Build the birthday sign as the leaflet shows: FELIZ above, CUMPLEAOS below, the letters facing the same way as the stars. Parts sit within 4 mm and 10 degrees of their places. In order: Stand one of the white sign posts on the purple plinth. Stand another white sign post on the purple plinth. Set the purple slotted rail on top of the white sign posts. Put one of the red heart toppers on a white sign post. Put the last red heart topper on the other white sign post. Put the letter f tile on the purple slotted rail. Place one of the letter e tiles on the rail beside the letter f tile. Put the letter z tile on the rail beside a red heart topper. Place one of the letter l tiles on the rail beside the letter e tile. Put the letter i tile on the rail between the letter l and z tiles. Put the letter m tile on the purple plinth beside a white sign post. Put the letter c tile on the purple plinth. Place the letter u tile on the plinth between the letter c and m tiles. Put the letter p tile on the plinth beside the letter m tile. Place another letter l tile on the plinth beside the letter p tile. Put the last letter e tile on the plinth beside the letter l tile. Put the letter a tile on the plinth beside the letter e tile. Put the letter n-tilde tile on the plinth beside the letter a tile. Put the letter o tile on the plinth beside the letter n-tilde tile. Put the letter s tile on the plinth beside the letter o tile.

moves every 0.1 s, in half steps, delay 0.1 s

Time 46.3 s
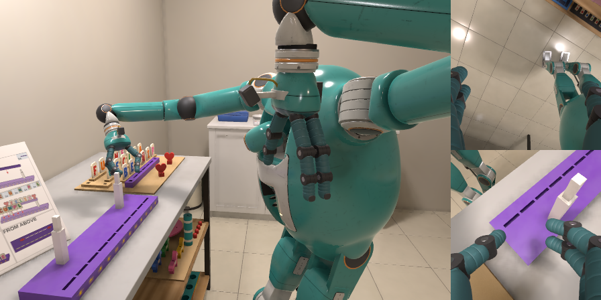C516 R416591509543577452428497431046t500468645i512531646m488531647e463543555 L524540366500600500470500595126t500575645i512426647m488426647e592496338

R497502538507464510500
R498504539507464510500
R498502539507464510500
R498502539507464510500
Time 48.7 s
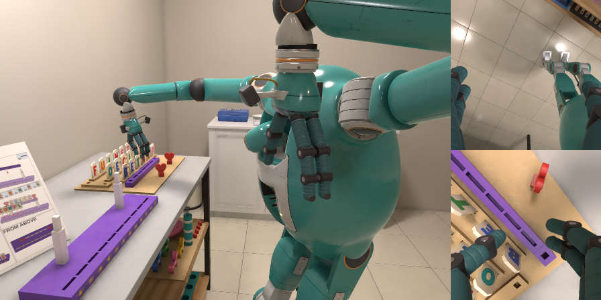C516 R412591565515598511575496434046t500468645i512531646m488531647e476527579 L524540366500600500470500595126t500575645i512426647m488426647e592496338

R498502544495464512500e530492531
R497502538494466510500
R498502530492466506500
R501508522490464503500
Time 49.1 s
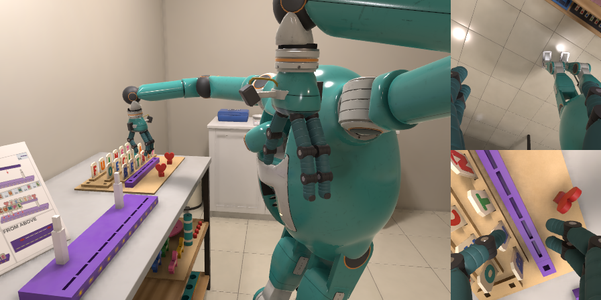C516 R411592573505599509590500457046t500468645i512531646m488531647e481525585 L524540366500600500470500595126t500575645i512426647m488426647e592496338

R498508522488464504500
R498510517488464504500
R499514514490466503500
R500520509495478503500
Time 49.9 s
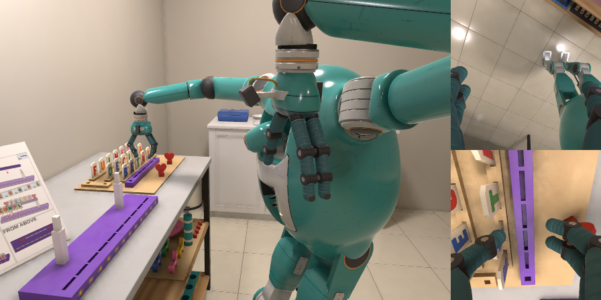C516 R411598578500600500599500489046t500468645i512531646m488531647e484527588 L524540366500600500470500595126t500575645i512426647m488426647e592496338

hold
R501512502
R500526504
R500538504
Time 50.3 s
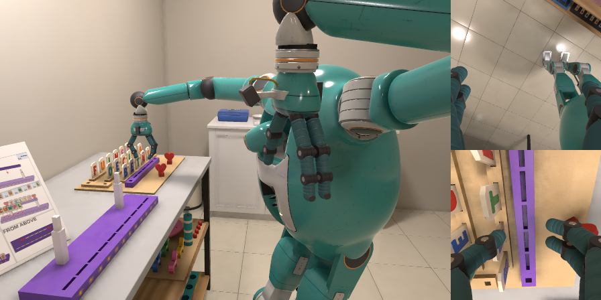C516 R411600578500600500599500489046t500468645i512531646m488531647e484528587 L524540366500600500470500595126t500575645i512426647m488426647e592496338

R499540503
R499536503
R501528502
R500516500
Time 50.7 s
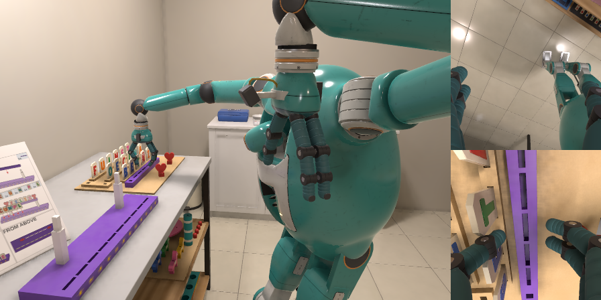C516 R411608579500600500599500489046t500468645i512531646m488531647e483532586 L524540366500600500470500595126t500575645i512426647m488426647e592496338

hold
R500500500
hold
R500502500t500504500i500496500m500496500
R500512500t500505500i500495500m500495500
R500522500t500505500m500495500
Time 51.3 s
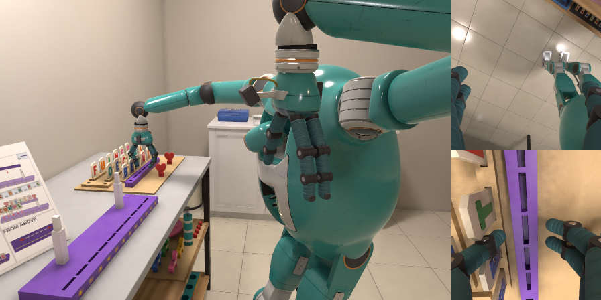C516 R411609579500600500599500489042t500470645i512529646m488529647e483533586 L524540366500600500470500595126t500575645i512426647m488426647e592496338

R500526500t500505500i500495500m500495500
R500524500t500505500i500496500m500495500
Rt500505500i500496500m500495500
Rt500502500i500496500m500495500
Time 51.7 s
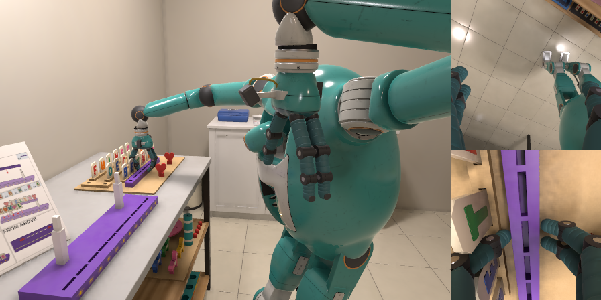C516 R411614579500600500599500489030t500476645i512524646m488523647e483536586 L524540366500600500470500595126t500575645i512426647m488426647e592496338

Rt500499500i500499500m500499500
R500502500t500510497i500494498m500493498
R500502500t500520493i500487496m500486495
Rt500527488i500482493m500480492
Rt500525489
Rt500525489i500481493m500480492
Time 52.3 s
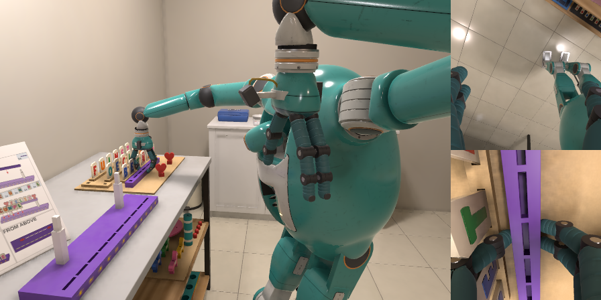C516 R411614579500600500599500489026t500478645i512521646m488521646e483536586 L524540366500600500470500595126t500575645i512426647m488426647e592496338

R500496500
R500488500
R500474500
R500458500
R499436498e504462507
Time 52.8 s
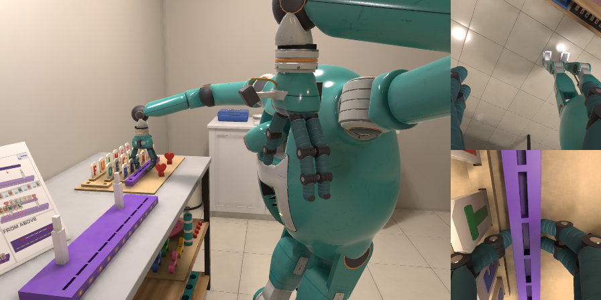C516 R411611579500600500599500489026t500478645i512521646m488521646e483533587 L524540366500600500470500595126t500575645i512426647m488426647e592496338

R500418496
R501406486
R506404468
R508412446
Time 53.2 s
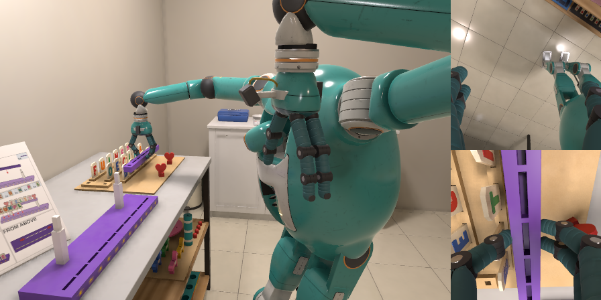C516 R411593576500600500599500489026t500478645i512521646m488521646e485524588 L524540366500600500470500595126t500575645i512426647m488426647e592496338

R511430426
R511450410502502499500
R512466403
R514476398
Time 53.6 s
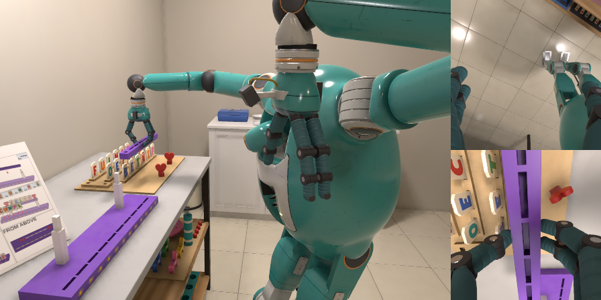C516 R414579560500600501599501488026t500478645i512521646m488521646e483521586 L524540366501600500470500595126t500575645i512426647m488426647e592496338

R514478398e473500476
R514478398
R515478397
R514478398
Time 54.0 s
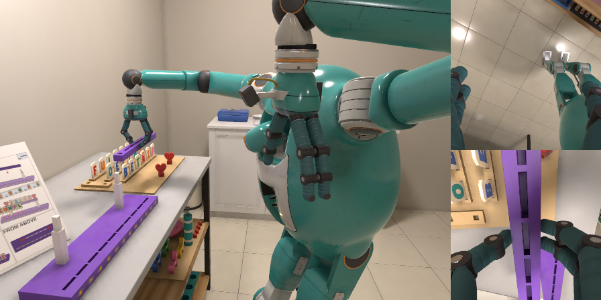C516 R417574537500600501599500488026t500478645i512521646m488521646e476522580 L524540366501600500470500595126t500575645i512426647m488426647e592496338

R513478396499502498500
R513478396
R514478398
R514480407
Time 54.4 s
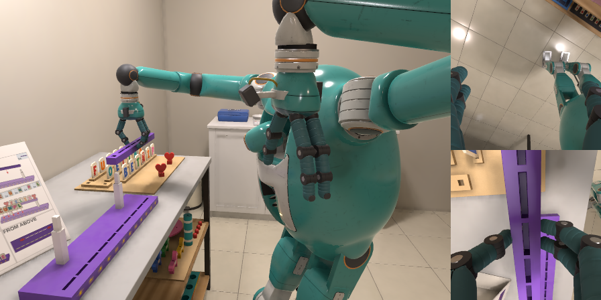C516 R420570515500600500599500487026t500478645i512521646m488521646e467524568 L524540366501600500470500595126t500575645i512426647m488426647e592496338

R513482418
R510486438
R505492459498500501500
R502496478
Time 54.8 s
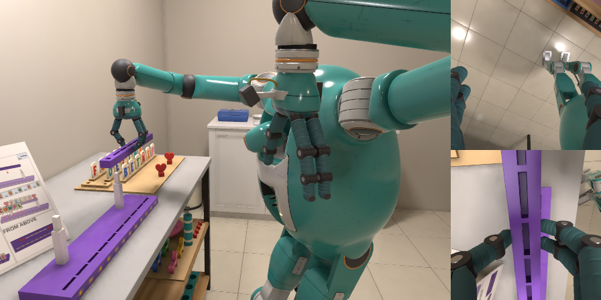C516 R422566499500600500599500487026t500478645i512521646m488521646e462524559 L524540366500600500470500595126t500575645i512426647m488426647e592496338

Re498492496
hold
hold
B501500500
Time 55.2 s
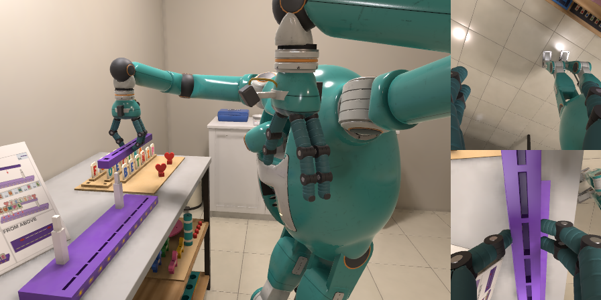C516 R422566497500600500599500487026t500478645i512521646m488521646e462523559 L524540366500600500470500595126t500575645i512426647m488426647e592496338

B508505501
B521513502
B534521503
B541524504
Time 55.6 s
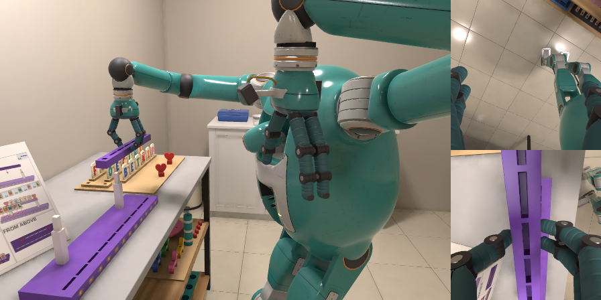C516 R419565493499600499599500488026t500478645i512521646m488521646e455523551 L521539362500600500469500595126t500575645i512426647m488426647e586496331

B539524504
B531519503
B516510501
hold
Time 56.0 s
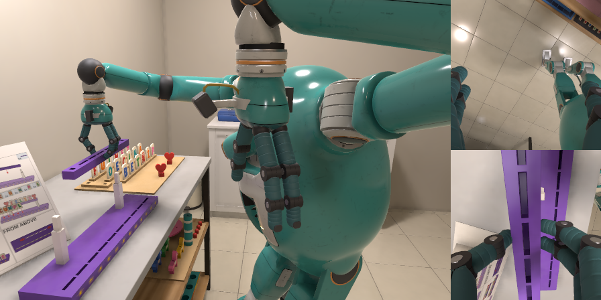C516 R405566476500600500599500489026t500478645i512521646m488521646e444523538 L508540346501600501469500595126t500575645i512426647m488426647e577496320

hold
hold
hold
hold
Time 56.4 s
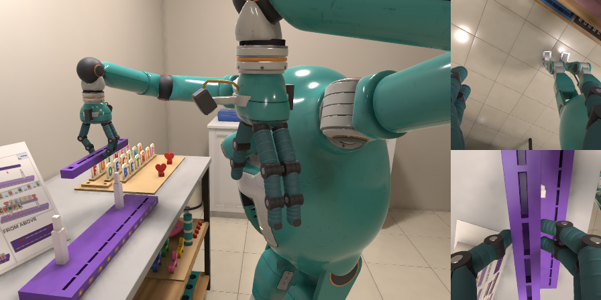C516 R406566477500600500599500489026t500478645i512521646m488521646e445523539 L510540347500600500469500595126t500575645i512426647m488426647e578496320

hold
hold
hold
hold
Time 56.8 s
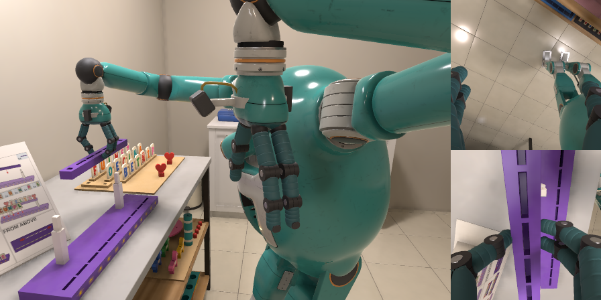C516 R406566477500600500599500489026t500478645i512521646m488521646e445523539 L509540347500600500469500595126t500575645i512426647m488426647e578496320

R500500496
R503498485
R504498469
R507500447500502500500
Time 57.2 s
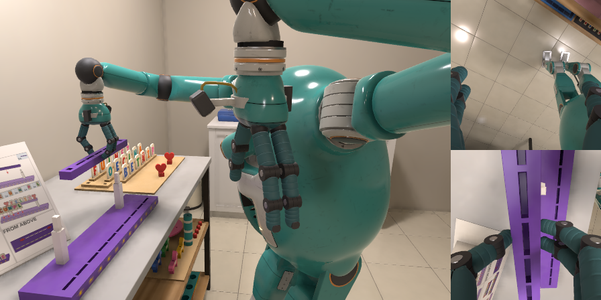C516 R406566475500600500599500489026t500478645i512521646m488521646e444524536 L509540347500600500469500595126t500575645i512426647m488426647e578496320

R511500429e482486448
R513504415500502500500e481482438
R513510412500502500500
R513528428500502500500
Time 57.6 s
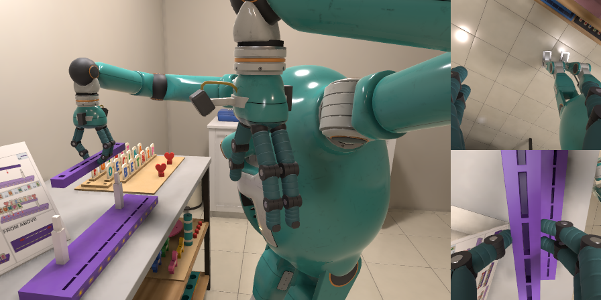C516 R409567459500600500599500487026t500478645i512521646m488521646e440522523 L509540347500600500469500595126t500575645i512426647m488426647e578496320

R508538451
R503540476500502500500
R501532493
R500516500
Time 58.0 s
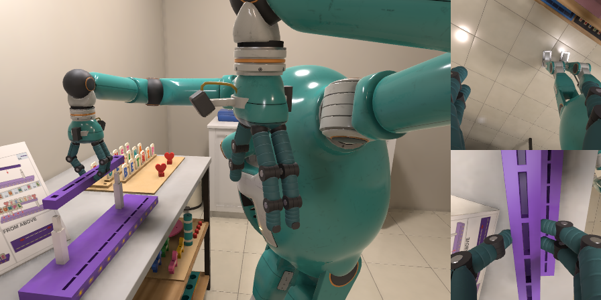C516 R410574450501600500599500486026t500478645i512521646m488521646e439526518 L509540347501600500469500595126t500575645i512426647m488426647e578496320

hold
hold
R496506502
R494514501498498501500
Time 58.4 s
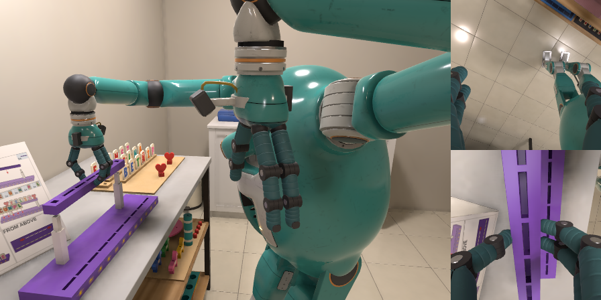C516 R410576450500600500599500486026t500478645i512521646m488521646e439527518 L509540347500600500469500595126t500575645i512426647m488426647e578496320

R496514500
R498508501
R500504500
R500506500
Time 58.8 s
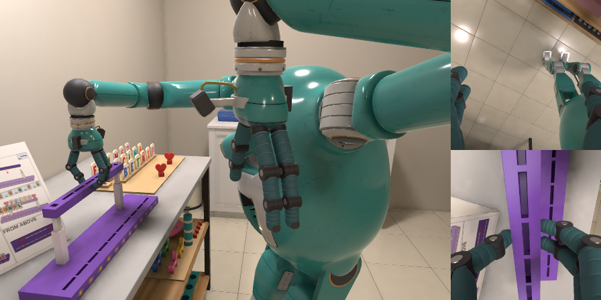C516 R409579450500600499599500487026t500478645i512521646m488521646e439528518 L509540347500600500469500595126t500575645i512426647m488426647e578496320

R500508500
R500508500
R500508500
R500510500
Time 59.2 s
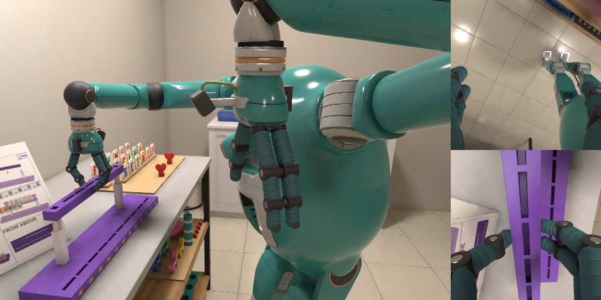C516 R409580450500600499599500487026t500478645i512521646m488521646e439529518 L509540347500600500469500595126t500575645i512426647m488426647e578496320

hold
hold
hold
R500504500
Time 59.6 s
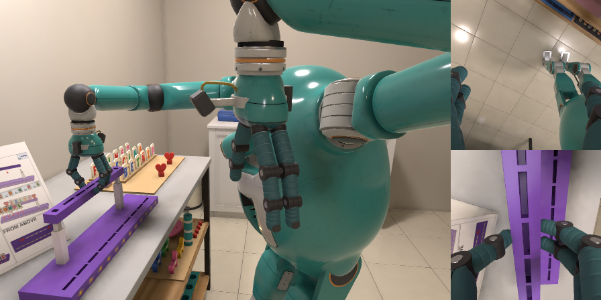C516 R409582450500600499599500487026t500478645i512521646m488521646e439530518 L509540347500600500469500595126t500575645i512426647m488426647e578496320

R500510500500502500500
R500518500
R500520500
R500520500
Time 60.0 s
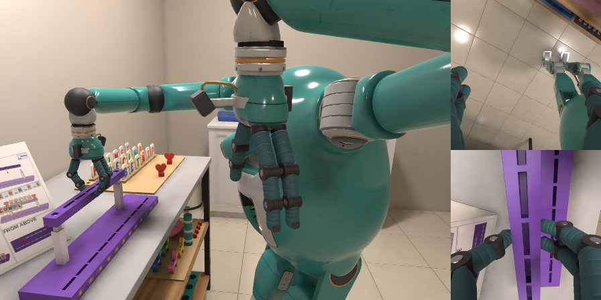C516 R409586450500600499599500486026t500478645i512521646m488521646e439532518 L509540347500600500469500595126t500575645i512426647m488426647e578496320

R500518500
R500516500
R500510500
hold
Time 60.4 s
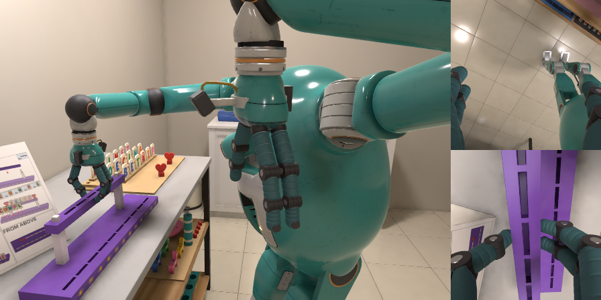C516 R409588450500600499599500486026t500478645i512521646m488521646e439533518 L509540347500600500469500595126t500575645i512426647m488426647e578496320

hold
Rt500513496i500490497m500489497
Rt500499500i500499500m500499500
R500500500t500499500i500501500m500501500
Rt500498500i500503500m500503500
Rt500497500i500504500m500504500
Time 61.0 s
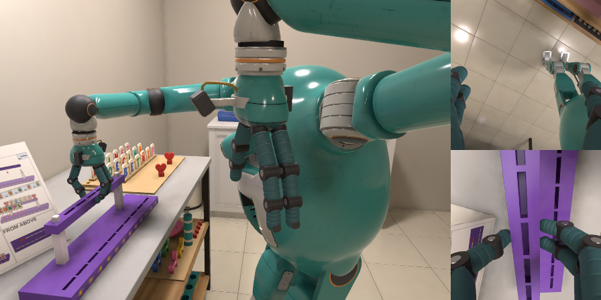C516 R409588450500600499599500486030t500476645i512523646m488523647e439533518 L509540347500600500469500595126t500575645i512426647m488426647e578496320

Rt500492500i500508500m500508500
R500498500t500491500i500508500m500509500
R500496500
R500482500m500503500
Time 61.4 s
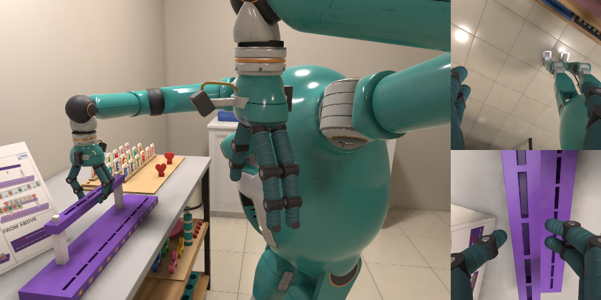C516 R409588450500600499599500486047t500467645i512531646m488532647e439533518 L509540347500600500469500595126t500575645i512426647m488426647e578496320

R501464502
R501442511500504500500
R506434529500510500500
R510450560500516500500e510468558
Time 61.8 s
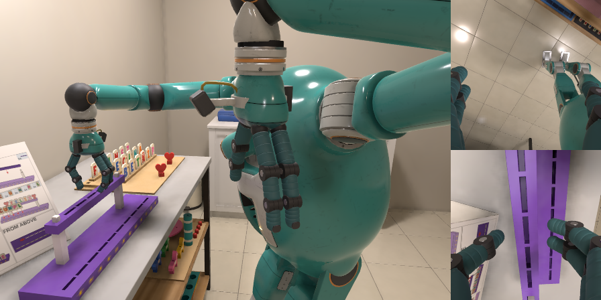C516 R410577453500600499598500483049t500466645i512532646m488533647e439528521 L509540347500600500469500595126t500575645i512426647m488426647e578496320

R516478588500522500500
R519498603502524499500
R518506605500524500500
R518512605499524498500
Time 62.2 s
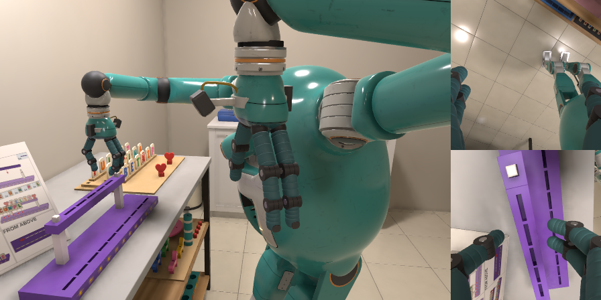C516 R414575476499600499593500464049t500466645i512532646m488533647e446525541 L509540347500600500469500595126t500575645i512426647m488426647e578496320

R520512604501522497500
R519512603502522499500
R519512603502524499500
R517512604500524500500
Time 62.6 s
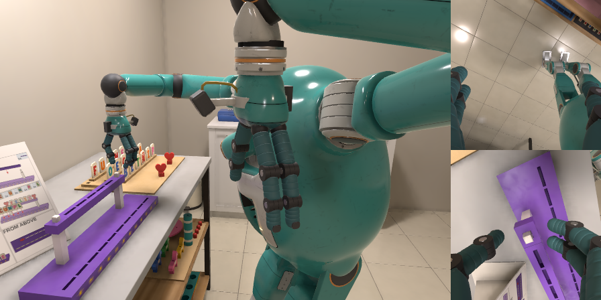C516 R418578496500600500587500450049t500466645i512532646m488533647e458522559 L509540347500600500469500595126t500575645i512426647m488426647e578496320

R517512604500522500500
R520512604500522500500
R519512603500524500500
R519512603502524499500
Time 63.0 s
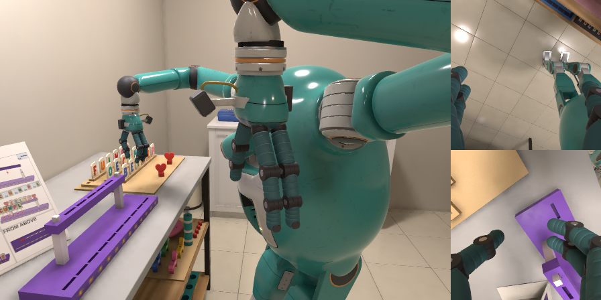C516 R422580519499600499576500436049t500466645i512532646m488533647e474513572 L509540347500600500469500595126t500575645i512426647m488426647e578496320

R519512603502522499500
R518512605500522500500
R517512604500524500500
R519512603500524500500
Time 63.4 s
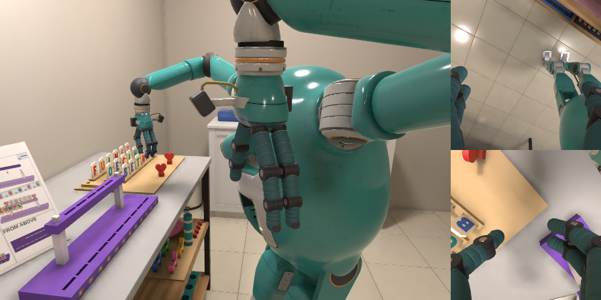C516 R426583541500600500564500423049t500466645i512532646m488533647e487502577 L509540347500600500469500595126t500575645i512426647m488426647e578496320

R519514603500522500500
R518522601500522500500
R517532595500524500500
R514546576502522499500
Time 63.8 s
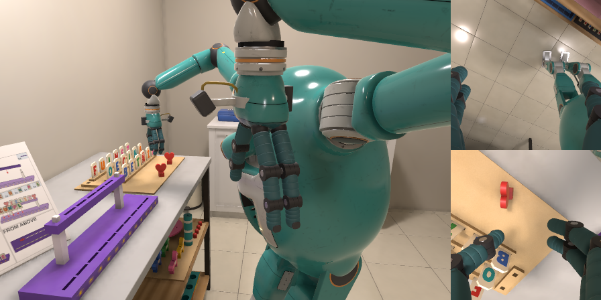C516 R430588563500600499550500413049t500466645i512532646m488533647e494495577 L509540347500600500469500595126t500575645i512426647m488426647e578496320

R509558554502518499500
R505554527500512500500
R502540508
R500520500
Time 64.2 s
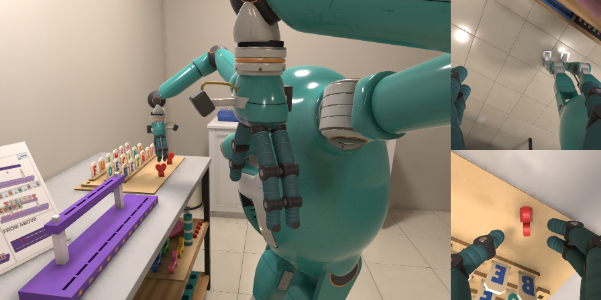C516 R431599570500600499541499409049t500466645i512532646m488533647e492498578 L509540347500600500469500595126t500575645i512426647m488426647e577496320

R500508500
hold
hold
R504516498500502500500t500504500i500496500m500496500
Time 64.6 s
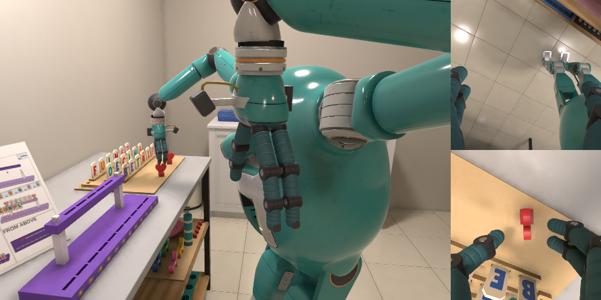C516 R431600570500600500541500409049t500466645i512532646m488533647e492499578 L509540347500600500469500595126t500575645i512426647m488426647e578496320

R505534497t500505500m500495500
R504540498t500505500i500496500m500495500
R500532500t500505500i500496500m500495500
R500518500t500505500i500496500m500495500
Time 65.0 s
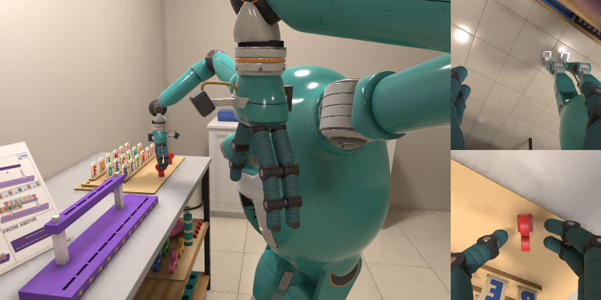C516 R432607570500600500541500409039t500472645i512528646m488527647e490502578 L509540347500600500469500595126t500575645i512426647m488426647e577496320

R500506500t500505500i500496500m500495500
Rt500505500i500496500m500495500
Rt500505500i500496500m500495500
Rt500505500i500496500m500495500
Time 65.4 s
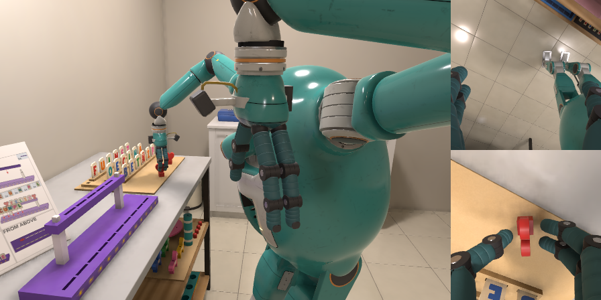C516 R432608570500600500541500409027t500478645i512523646m488521647e490503578 L509540347500600500469500595126t500575645i512426647m488426647e577496320

Rt500505500i500496500m500495500
Rt500505500i500496500m500495500
Rt500505500i500496500m500495500
Rt500505500i500496500m500495500
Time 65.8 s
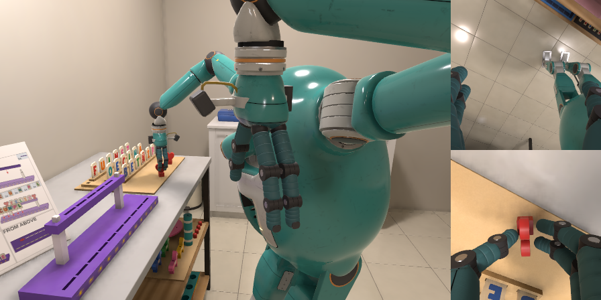C516 R432608570500600500541500409016t500484645i512519646m488516647e490503578 L509540347500600500469500595126t500575645i512426647m488426647e577496320

Rt500505500i500496500m500495500
Rt500505500i500496500m500495500
Rt500505500i500496500m500494500
R500494500t500499500i500496501m500499500
